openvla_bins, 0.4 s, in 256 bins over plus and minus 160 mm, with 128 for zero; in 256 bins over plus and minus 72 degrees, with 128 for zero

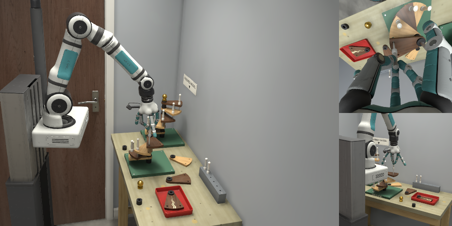R -102 71 1759, 6 89 44, 82 -30 49, 6, tips 0 -11 146, 88 -29 145, 7 9 146, -7 9 147, -97 -31 142. Base. Camera 1017, 7 -92 -38

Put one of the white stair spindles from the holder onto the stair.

128 135 130 128 128 128 0 128 128 128 128 128 128 128 128 128 128 128 128 128 128 128 128 128 128
